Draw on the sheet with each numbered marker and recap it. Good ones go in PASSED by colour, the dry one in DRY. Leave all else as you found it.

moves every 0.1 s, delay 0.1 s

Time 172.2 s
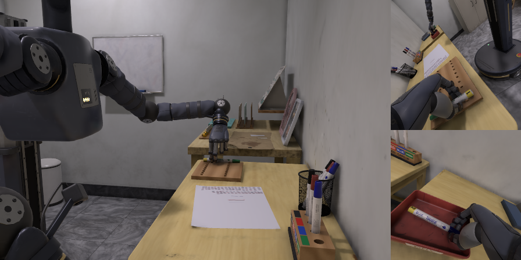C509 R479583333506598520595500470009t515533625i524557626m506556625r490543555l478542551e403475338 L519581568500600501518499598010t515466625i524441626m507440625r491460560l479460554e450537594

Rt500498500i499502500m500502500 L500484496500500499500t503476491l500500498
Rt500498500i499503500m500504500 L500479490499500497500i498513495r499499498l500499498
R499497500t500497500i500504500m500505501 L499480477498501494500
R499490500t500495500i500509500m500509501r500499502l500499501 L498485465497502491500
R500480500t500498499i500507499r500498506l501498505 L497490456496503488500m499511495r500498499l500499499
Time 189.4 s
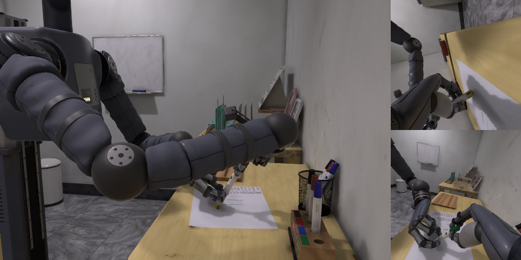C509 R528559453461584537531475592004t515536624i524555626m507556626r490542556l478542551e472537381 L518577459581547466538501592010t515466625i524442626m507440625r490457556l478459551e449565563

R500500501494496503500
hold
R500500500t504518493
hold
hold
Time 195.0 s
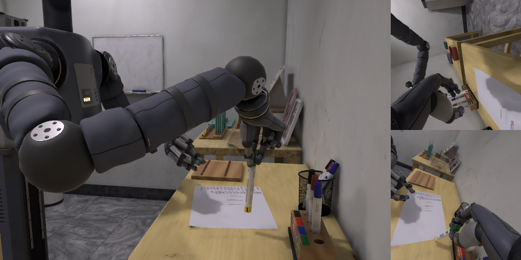C509 R532544421499598519560485579005t516536624i525557626m506556625r490542556l478542551e456526356 L502557465581548466538501592028t515475625i524432625m506432625r490460566l478461560e443564568

R502493467495513489500
R502493468495512489500
R502494468494512490500
R503494469494512490500e477487486
R507496473495511491500
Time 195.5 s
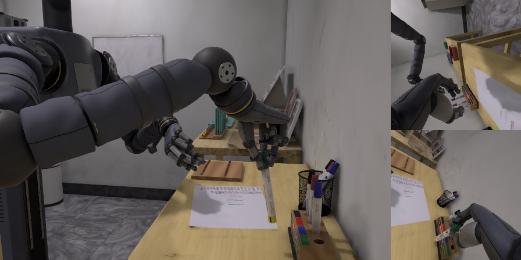C509 R534540403522597507573479565005t516536624i525557626m506556625r490542556l478542551e442521346 L502557465581548466538501592028t515475625i524432625m506432625r490460566l478461560e443564568

R514499479497508494500
R521503485498505496500t501512496m499493496
R527506490
R525506494
R518504497
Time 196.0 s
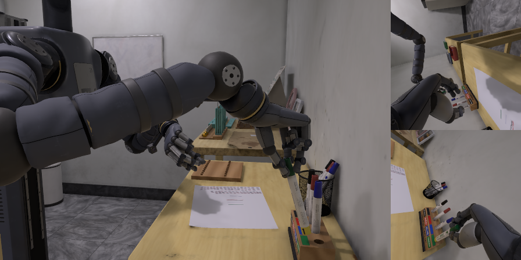C509 R544541394530595500578475558004t516536624i525556626m505555625r490542556l478542551e441520345 L502557465581548466538501592028t515475625i524432625m506432625r490460566l478461560e442564568

R510502499
R504501500
R501500500
hold
hold
R499503499501500498500
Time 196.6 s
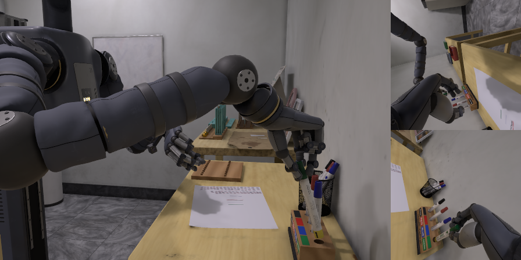C509 R548542393530595500578475558004t516536624i525556626m505555625r490542556l478542551e445522348 L502557465581548466538501592028t515475625i524432625m506432625r490460566l478461560e442564568

R499505499502499496500
R500506499
R500505500
R496504501
R493502502500500501500
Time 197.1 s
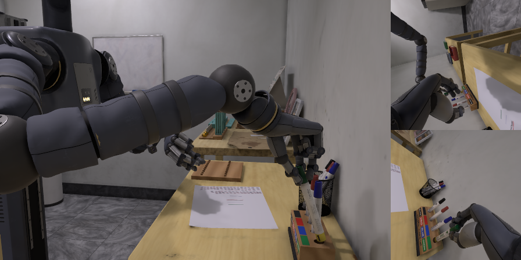C509 R548544393534594502576472558004t516536624i525556626m505555624r490542556l478542551e443523347 L502557465581548466538501592028t515475625i524432625m506432625r490460566l478461560e442564568

R499501504497501504500
R509501506494501507500
R520501506493502512500
R525500504494502515500
R518502501498501511500
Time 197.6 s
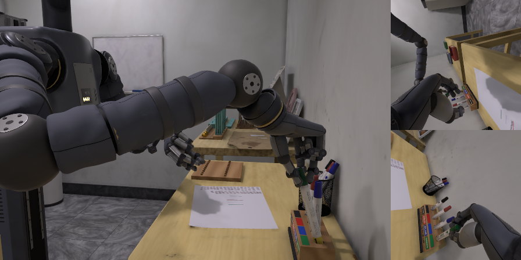C509 R550546395524597495580484558004t516536624i525556626m505555624r490542556l478542551e451523351 L502557465581547466538500592028t515475625i524432625m506432625r490460566l478461560e442564568

R507505499501501505500
R501504497
R500501499500500500500
hold
Rm501495498
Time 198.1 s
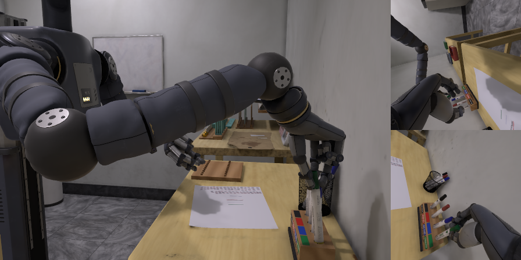C509 R555547394513599494582493557004t516536624i525556626m505555624r490542556l478542551e459522356 L502557465581548466538501592028t515475625i524432625m506432625r490460566l478461560e442564568

R500500499501500500500
R502504495505500503500
R505508492508500506500m499493497
R507512491509501506500
R506513492509501505500t500509497i498495498m500495498
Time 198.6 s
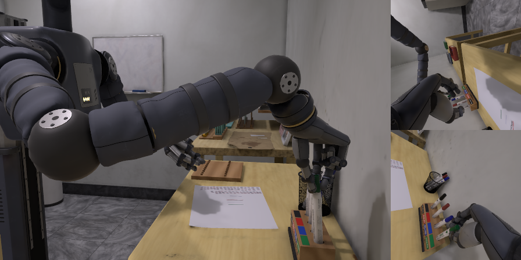C509 R556549393509600499582493557005t516536624i525557626m506555625r490542556l478542551e460522357 L502557465581547466538501592028t515475625i524432625m506432625r490460566l478461560e442564568

R503510495505500503500t500503499i499498499m501499499
R501506498t500499500i500501500m501501500
R500503501500500500500t500498500i500502500m500503500
Rt500497500i500503500m500504500
R500496500t500496500i500504500m500505500
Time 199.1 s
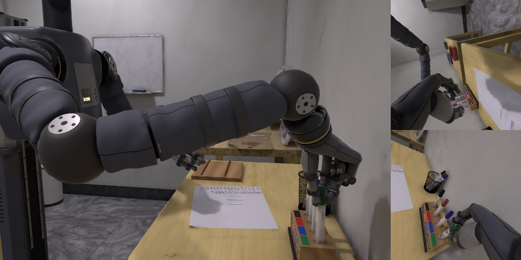C509 R557553391504600507583493556008t516534625i525558626m506557625r490542556l478542551e461524359 L502557465581548466538501592028t515475625i524432625m506432625r490460566l478461560e442564568

R499490500t500491500i500511499m500510500r500500503l501498502
R498482500t499493500i499509499r500499504l501497503
R495476501499500500500i499505500r500498507l500498505
R486472503497500498500r500500504
R476472506495500497500r500500503l501500503
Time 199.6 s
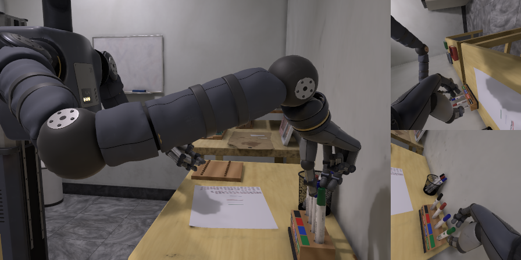C509 R556547391504600507583493556028t515526625i524569625m506568625r490541561l479539555e461521358 L502557465581548466538501592028t515475625i524432625m506432625r490460566l478461560e442564568

R466476508493500496500r500500502l501500502
R460482509492499495500r500500502e472490478
R466490508493499496500r500500502l500500502
R476495506496500497500
R489499503r500499501
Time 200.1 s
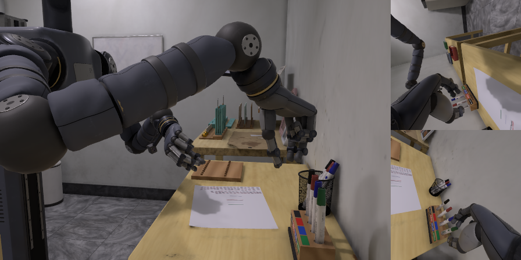C509 R540536395512599495582493557028t515525625i524569626m506568625r490541565l479539558e450517348 L502557465581548466538501592028t515475625i524432625m506432625r490460566l478461560e443564568

R497500501
hold
hold
hold
hold
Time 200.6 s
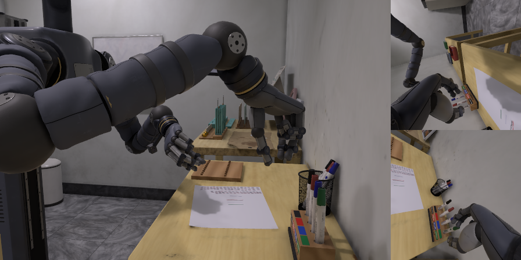C509 R537535395513599494582493557028t515525625i524569626m506568625r490540566l478539559e447517347 L502557465581548466538501592028t515475625i524432625m506432625r490460566l478461560e443564568

hold
hold
hold
hold
hold
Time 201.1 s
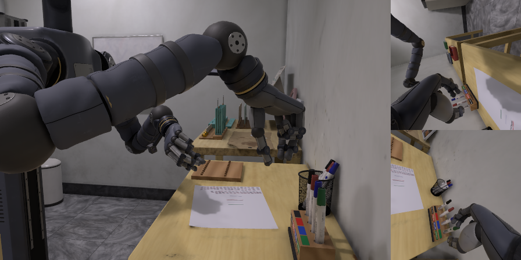C509 R537535395513599494582493557028t515525625i524569626m506568625r490540566l478539559e447517347 L502557465581548466538501592028t515475625i524432625m506432625r490460566l478461560e443564568

hold
hold
hold
hold
hold
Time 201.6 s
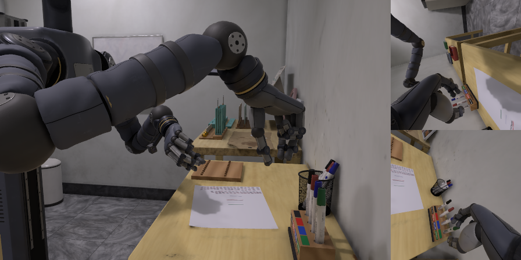C509 R537535395513599494582493557028t515525625i524569626m506568625r490540566l478539559e447517347 L502557465581548466538501592028t515475625i524432625m506432625r490460566l478461560e443564568

done
